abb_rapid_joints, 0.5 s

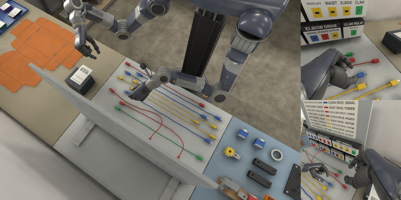R joints 65 47 -15 91 83 -113 -5, 414 -366 272, -1 62 -79, 96 23 17, 12, tips 15 28 125, 15 66 126, 6 44 74, -10 40 66, -22 39 60. L joints 1 27 -66 93 0 -59 83, 422 -179 60, -1 -60 -80, -100 2 0, 12, tips 15 -28 124, 16 -65 125, 6 -44 74, -10 -40 66, -22 -39 60. Torso joints 531. Base. Camera 739 180 1056, -31 -23 -92, -54 84 -3
T_ROB_R: MoveAbsJ [65.3,46.8,-15.5,90.8,83.1,-112.6,-5.5], vmax, fine, tool0;
T_ROB_R: g_MoveTo 12.1;
T_ROB_R: Set_thumb [14.7,27.6,124.7];
T_ROB_R: Set_index [15.5,65.7,125.7];
T_ROB_R: Set_middle [6.4,43.6,74.0];
T_ROB_R: Set_ring [-10.1,40.4,66.2];
T_ROB_R: Set_little [-21.6,39.4,59.6];
T_ROB_L: MoveAbsJ [1.3,27.1,-65.6,92.8,0.1,-59.0,83.5], vmax, fine, tool0;
T_ROB_L: g_MoveTo 11.7;
T_ROB_L: Set_thumb [15.0,-27.6,124.5];
T_ROB_L: Set_index [15.6,-65.1,125.1];
T_ROB_L: Set_middle [6.2,-43.6,74.5];
T_ROB_L: Set_ring [-10.0,-39.8,66.2];
T_ROB_L: Set_little [-21.6,-39.0,60.0];
Set_torso [530.8];
Set_base [0.0,0.0,0.0];

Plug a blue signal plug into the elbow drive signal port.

T_ROB_R: MoveAbsJ [65.3,46.8,-15.5,90.8,83.1,-112.6,-5.4], vmax, fine, tool0;
T_ROB_R: g_MoveTo 12.0;
T_ROB_R: Set_thumb [14.6,27.6,124.7];
T_ROB_R: Set_index [15.4,65.5,125.7];
T_ROB_R: Set_middle [6.3,43.7,73.6];
T_ROB_R: Set_ring [-10.1,40.3,66.2];
T_ROB_R: Set_little [-21.5,39.5,59.4];
T_ROB_L: MoveAbsJ [-1.6,26.8,-65.0,88.4,-2.2,-55.8,86.2], vmax, fine, tool0;
T_ROB_L: g_MoveTo 11.6;
T_ROB_L: Set_thumb [14.8,-28.3,124.5];
T_ROB_L: Set_index [15.3,-65.5,125.1];
T_ROB_L: Set_middle [6.1,-43.5,75.1];
T_ROB_L: Set_ring [-10.1,-39.9,66.4];
T_ROB_L: Set_little [-21.3,-39.1,60.1];
